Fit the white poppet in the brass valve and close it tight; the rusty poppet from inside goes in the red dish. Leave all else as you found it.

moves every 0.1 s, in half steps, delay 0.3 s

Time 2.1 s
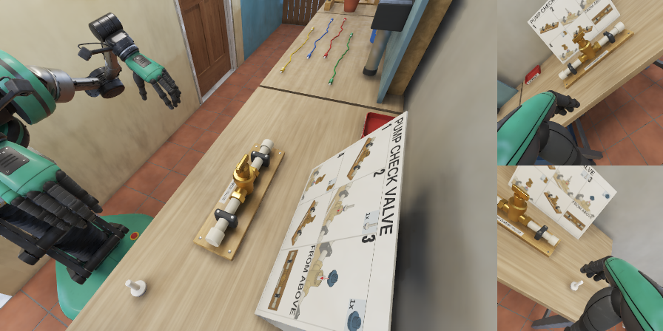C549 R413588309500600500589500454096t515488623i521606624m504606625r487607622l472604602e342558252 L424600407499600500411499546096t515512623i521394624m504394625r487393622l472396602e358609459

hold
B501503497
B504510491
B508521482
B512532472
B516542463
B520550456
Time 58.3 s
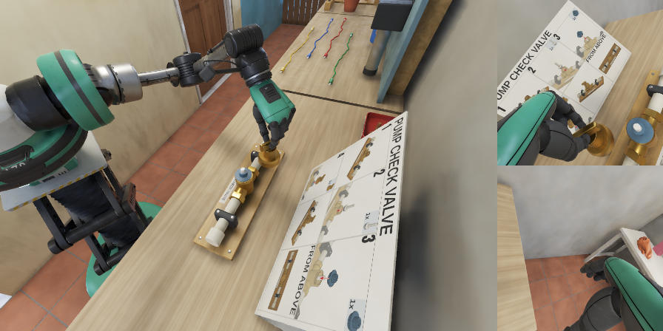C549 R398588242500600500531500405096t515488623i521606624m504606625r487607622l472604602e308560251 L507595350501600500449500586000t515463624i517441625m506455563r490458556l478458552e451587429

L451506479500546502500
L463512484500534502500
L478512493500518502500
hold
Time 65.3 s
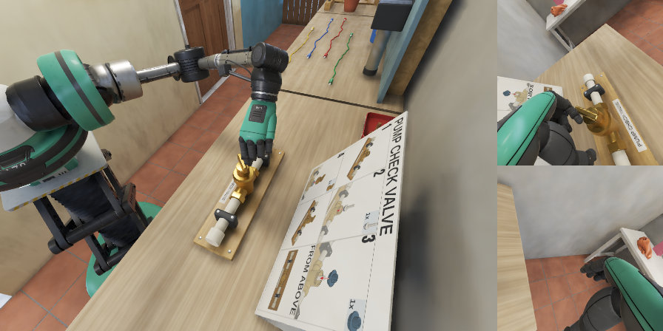C549 R398588243500600500531500405096t515488623i521606624m504606625r487607622l472604602e309560251 L497604347500600500534500594029t515486625i515427625m506456574r490460566l479461560e454581426

L468498526i501497500
L482500535i501500500
L494500538i502502500
L510500537i502505500
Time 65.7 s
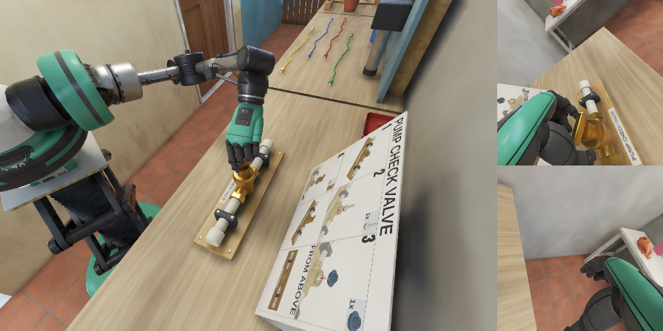C549 R398588242500600500531500405096t515488623i521606624m504606625r487607622l472604602e308560251 L490604347501600500533499594034t515486624i513417625m506456574r490460566l479461560e452585428

L524500532i502506500
L535500520i501508500
L540500506i500509500
L539500490
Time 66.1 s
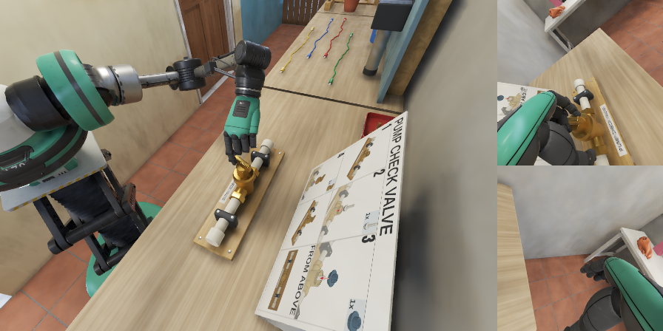C549 R398588242500600500531500405096t515488623i521606624m504606625r487607622l472604602e308560251 L490604354501600500534500594035t515486624i515414625m506456574r490460566l479461560e449592430

L533500478i499505499
L520500467
L506502460i498499500
L490502461i498496500
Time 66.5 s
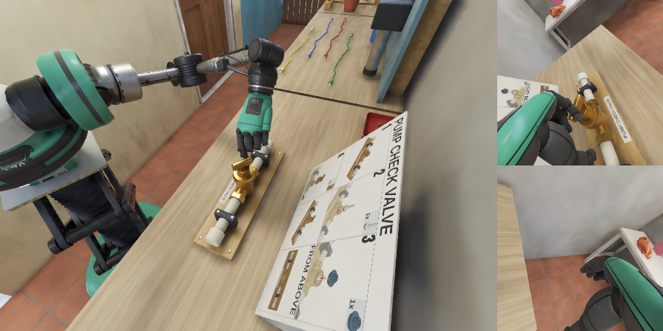C549 R398588243500600500531500405096t515488623i521606624m504606625r487607622l472604602e309560251 L497604355500600500534500594031t515486624i517424625m506456574r490460566l479461560e451587428

L478502467i498493501
L467502478i499492501
L461500490i499492501
L459500508i500493500
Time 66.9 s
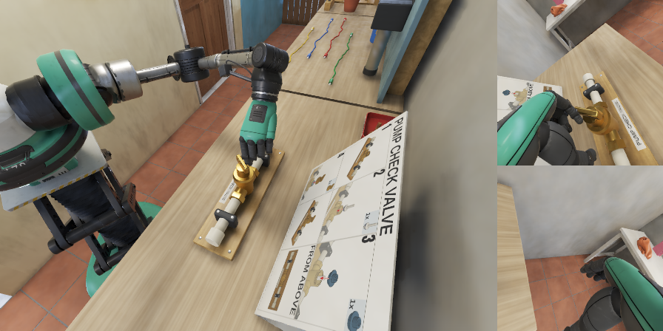C549 R398588243500600500531500405096t515488623i521606624m504606625r487607622l472604602e309560251 L497604348500600500534500594028t515486625i515428624m506456574r490460566l479461560e454581426

L465498520
L476498527e483526515
L486500525i502501500e487516511
L494500526i502503500
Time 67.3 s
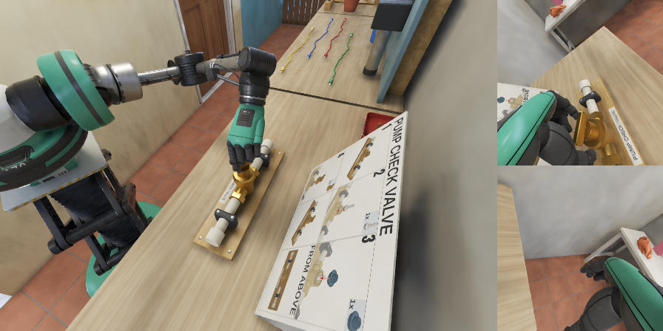C549 R398588242500600500531500405096t515488623i521606624m504606625r487607622l472604602e308560251 L490605347501600500533499594034t515486624i513418625m506456574r490460566l479461560e452585427

L501500524i502505500
Li502508501
Li502512501
Li502515501
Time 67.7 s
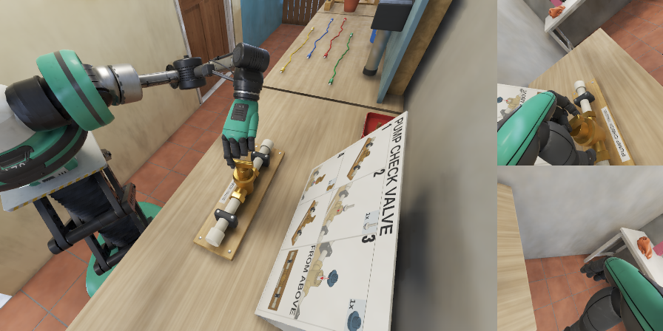C549 R398588242500600500531500405096t515488623i521606624m504606625r487607622l472604602e308560251 L488605352501600500533500594036t515486624i514412625m506456574r490460566l479461560e449590430

L500500506i503516500
Li503518499
Li503519499
Li502520499
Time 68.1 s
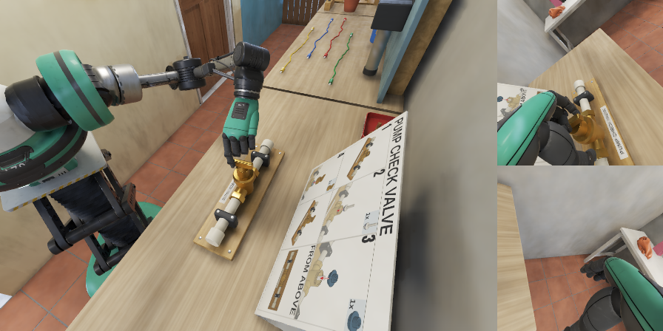C549 R398588242500600500531500405096t515488623i521606624m504606625r487607622l472604602e308560251 L488605352501600500533500594037t515486624i514411625m506456574r490460566l479461560e449591430

Li502521498
Li502522498
Li502523498
Li502524497
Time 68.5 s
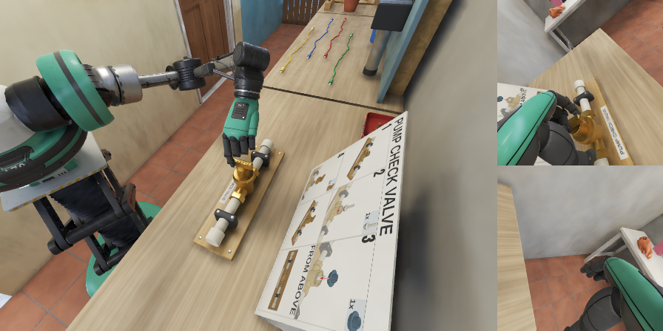C549 R398588242500600501531500405096t515488623i521606624m504606625r487607622l472604602e308560251 L488605352500600500533500594036t515486624i515413625m506456574r490460566l479461560e449591430

Li502525497
Li502525497
Li503526497
Li503526496
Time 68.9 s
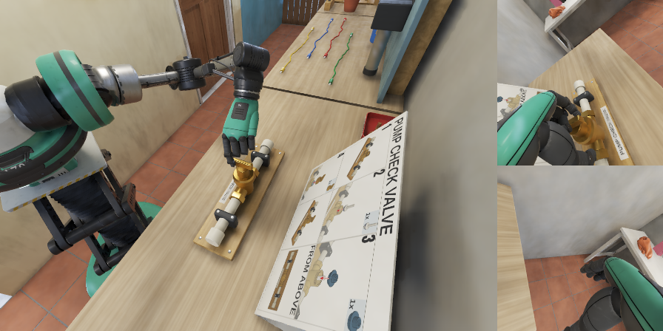C549 R398588242500600501531500405096t515488623i521606624m504606625r487607622l472604602e308560251 L488605352500600500534500594035t515486624i515415625m506456574r490460566l479461560e449591430

L504498504i503527496
L503492490
L503478478i503527495
L503452484i502524495
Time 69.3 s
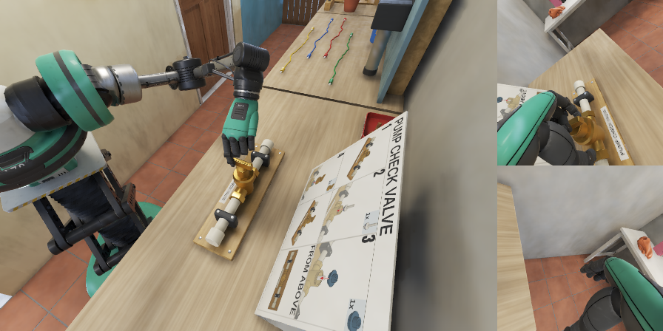C549 R398588242500600501531501405096t515488623i521606624m504606625r487607622l472604602e308560251 L488605352500600500534500594034t515486625i515417625m506456574r490460566l479461560e449591430

L506428498498500500500i501518495
L509416519i500504499
L510420529i498483504
L510432533i498479504
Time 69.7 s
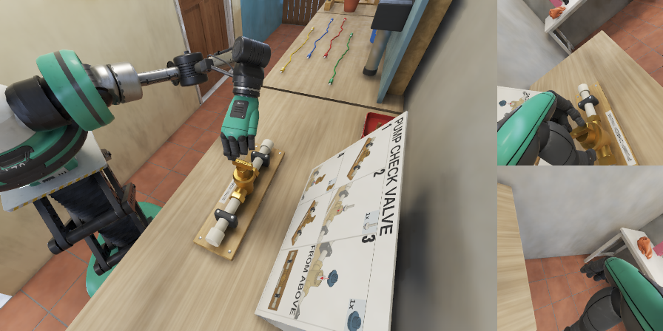C549 R398588242500600500531500405096t515488623i521606624m504606625r487607622l472604602e309560251 L488599349500600501534499594022t515486625i517440622m506456574r490460566l479461560e452586428

L508450529
L505474518i499492501
hold
hold
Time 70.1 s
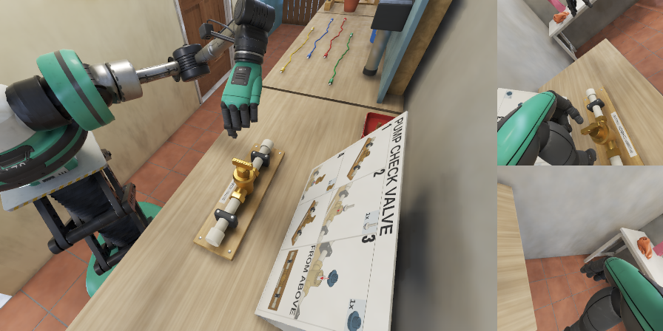C549 R398588242500600500531500405096t515488623i521606624m504606625r487607622l472604602e309560251 L490584354500600500534500594030t515486625i516426625m506456574r490460566l479461560e454581426

hold
hold
hold
hold
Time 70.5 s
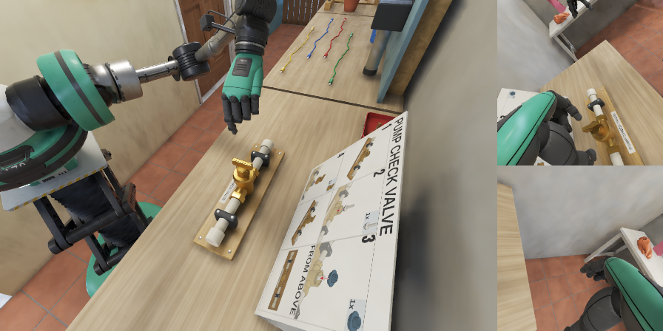C549 R398588242500600500531500405096t515488623i521606624m504606625r487607622l472604602e309560251 L491582356500600500534500594032t515486624i515421626m506456574r490460566l479461560e454579426

hold
hold
hold
hold
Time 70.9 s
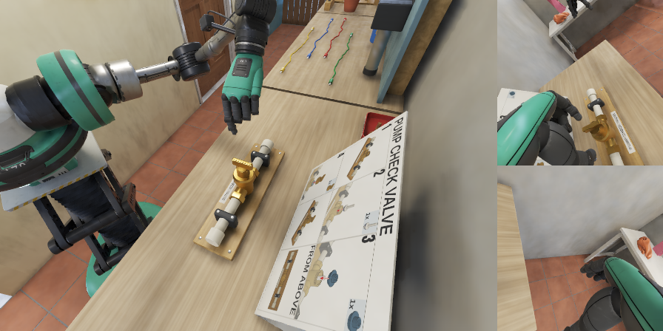C549 R398588242500600500531500405096t515488623i521606624m504606625r487607622l472604602e308560251 L491582356500600500534500594032t515486624i515421626m506456574r490460566l479461560e454579426

hold
hold
hold
hold
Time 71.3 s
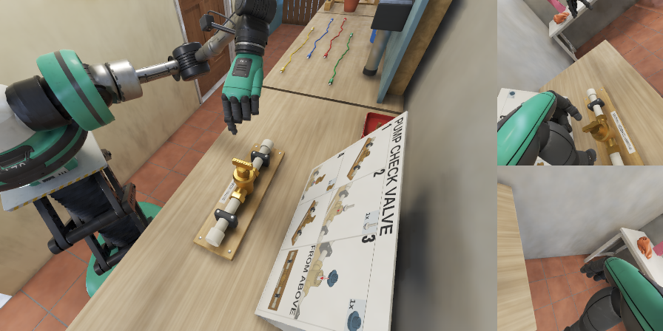C549 R398588242500600500531500405096t515488623i521606624m504606625r487607622l472604602e308560251 L491582356500600500534500594032t515486624i515421626m506456574r490460566l479461560e454579426

done
